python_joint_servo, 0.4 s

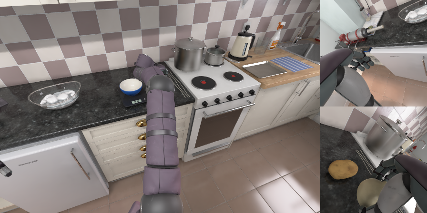R joints 59 39 13 62 -80 50 91, 418 -913 87, -3 -21 -98, -17 -96 21, 63, tips 17 3 140, 21 80 140, 4 82 141, -13 79 136, -28 76 121. L joints -26 17 22 90 130 -67 -123, 483 -78 300, 0 0 -100, -100 0 0, 114, tips 15 24 137, 21 -109 141, 4 -109 141, -13 -110 136, -28 -111 118. Torso joints 529. Camera 8 -79 670, 32 -67 -67, -90 -43 0
right.servo_j([1.028, 0.687, 0.227, 1.088, -1.397, 0.867, 1.584])
right.gripper.move(0.063)
right.move_thumb(0.017, 0.003, 0.140)
right.move_index(0.021, 0.080, 0.140)
right.move_middle(0.004, 0.082, 0.141)
right.move_ring(-0.013, 0.079, 0.136)
right.move_little(-0.028, 0.076, 0.121)
left.servo_j([-0.447, 0.303, 0.378, 1.564, 2.271, -1.167, -2.155])
left.gripper.move(0.114)
left.move_thumb(0.015, 0.024, 0.137)
left.move_index(0.021, -0.109, 0.141)
left.move_middle(0.004, -0.109, 0.141)
left.move_ring(-0.013, -0.110, 0.136)
left.move_little(-0.028, -0.111, 0.118)
torso.move(0.529)

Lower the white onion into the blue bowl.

right.servo_j([0.897, 0.644, 0.277, 1.025, -1.337, 1.059, 1.510])
right.gripper.move(0.048)
right.move_thumb(0.016, 0.035, 0.135)
right.move_index(0.020, 0.061, 0.137)
right.move_middle(0.004, 0.070, 0.138)
right.move_ring(-0.012, 0.074, 0.135)
left.servo_j([-0.448, 0.304, 0.377, 1.563, 2.270, -1.167, -2.155])
